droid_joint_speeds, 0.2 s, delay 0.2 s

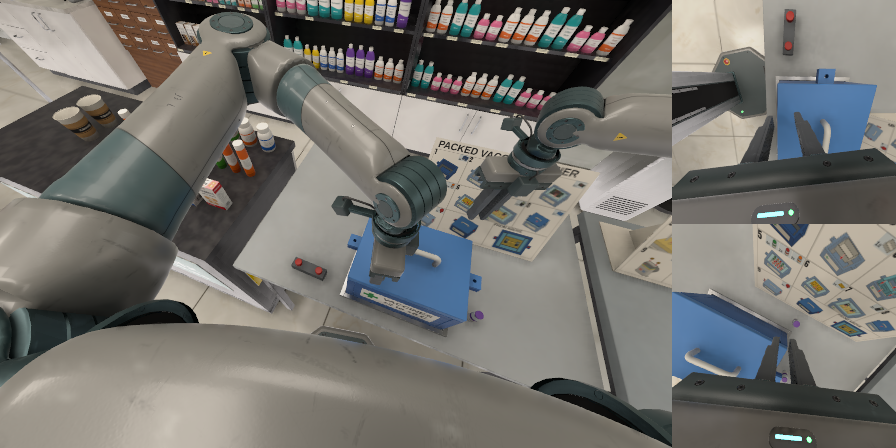R joints 107 54 -114 122 -87 76 -123, 505 -286 226, 0 1 -100, 15 -99 -1, 18. L joints 95 4 -97 134 88 -81 38, 314 -48 221, -1 -1 -100, 100 -3 -1, 38. Torso joints 762. Base. Camera 123 8 693, 52 10 -85, 18 -98 0

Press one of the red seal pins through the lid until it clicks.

[0.00, 0.01, 0.00, 0.00, 0.00, 0.00, -0.01, 0.86, -0.21, 0.65, -0.38, 0.15, -0.50, 0.07, -0.53, 0.70, 0.000, 0.000, 0.000, 0.00]
